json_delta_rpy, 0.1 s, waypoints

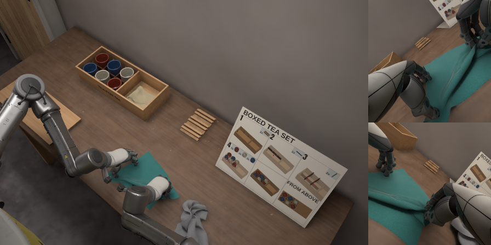R 548 -116 26, 5 0 -100, 100 7 5, 0, tips 18 45 133, 25 61 135, 6 60 135, -11 56 131. L 534 67 16, 1 0 -100, -100 8 -1, 76, tips 11 -4 133, 25 -94 136, 7 -98 135, -11 -95 131. Base. Camera 230 -558 1300, 41 38 -83, 66 -75 -2

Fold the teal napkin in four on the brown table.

{"right": {"position": {"x": 0.2, "y": -0.1, "z": -0.1}, "rotation": {"roll": 0.1, "pitch": 0.6, "yaw": 0.0}, "thumb": {"thumb_x": 1.0, "thumb_y": 11.0, "thumb_z": -4.0}, "index": {"index_x": -1.3, "index_y": -7.8, "index_z": -2.9}, "middle": {"middle_x": 0.4, "middle_y": -2.5, "middle_z": -1.2}, "ring": {"ring_x": 0.0, "ring_y": 0.2, "ring_z": -0.1}}, "left": {"position": {"x": 0.9, "y": 0.6, "z": -1.5}, "rotation": {"roll": 0.1, "pitch": 0.0, "yaw": 0.0}, "grip": 0.89, "thumb": {"thumb_x": -1.2, "thumb_y": 9.2, "thumb_z": -1.3}, "index": {"index_x": 0.0, "index_y": -10.1, "index_z": -1.0}, "middle": {"middle_x": 0.2, "middle_y": -8.0, "middle_z": -0.1}, "ring": {"ring_x": 0.0, "ring_y": -6.1, "ring_z": 0.0}}, "base": {"forward": -0.6, "left": -0.7, "turn_left": 0.0}}
